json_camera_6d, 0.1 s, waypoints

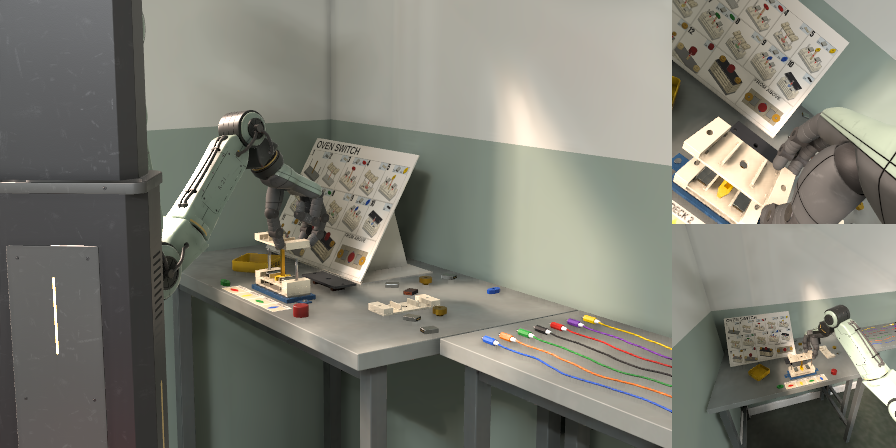R -83 28 2105, 1 97 23, 81 -14 57, 44, tips 20 23 148, 32 84 150, 8 89 150, -14 52 68. Base. Camera 545, 0 -98 -19
{"arm": {"position": [-0.083, 0.028, 2.105], "rotation": [-0.587, -0.176, 0.790, 0.809, -0.143, 0.570], "gripper": 0.044, "thumb": [0.020, 0.023, 0.148], "index": [0.032, 0.084, 0.150], "middle": [0.008, 0.089, 0.150], "ring": [-0.014, 0.052, 0.068]}, "base": [0.000, 0.000, 0.000]}

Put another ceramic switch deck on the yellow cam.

{"arm": {"position": [-0.083, 0.035, 2.104], "rotation": [-0.590, -0.193, 0.784, 0.808, -0.137, 0.574], "gripper": 0.030, "thumb": [0.023, 0.066, 0.134], "index": [0.029, 0.065, 0.144], "middle": [0.007, 0.063, 0.141], "ring": [-0.014, 0.051, 0.067]}, "base": [0.000, 0.000, 0.001]}
